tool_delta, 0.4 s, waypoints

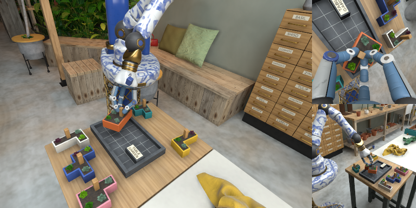R -117 405 544, -21 87 -45, -94 -5 33, 6, tips 0 -20 146, 5 4 145, -5 4 145. Base. Camera 522, 3 57 82, 100 -5 0

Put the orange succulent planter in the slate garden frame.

R506527512474498543511t500522488i475484478m526484478 B500500500
